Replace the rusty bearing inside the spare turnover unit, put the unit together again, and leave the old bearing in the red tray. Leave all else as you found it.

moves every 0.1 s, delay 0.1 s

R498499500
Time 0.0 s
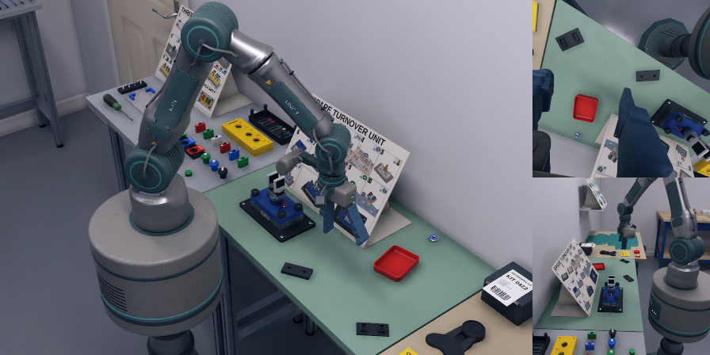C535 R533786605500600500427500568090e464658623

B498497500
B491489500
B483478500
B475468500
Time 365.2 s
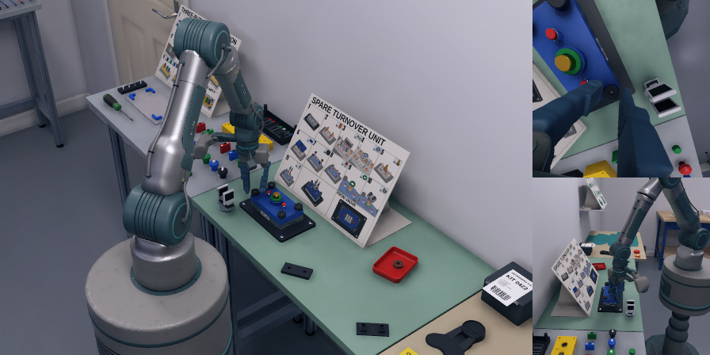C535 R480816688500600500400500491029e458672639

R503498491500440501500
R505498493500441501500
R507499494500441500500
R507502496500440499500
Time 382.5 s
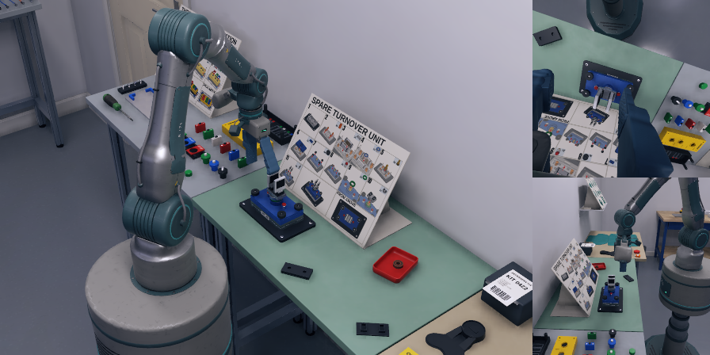C535 R484782677500600500442500582090e449656613

done
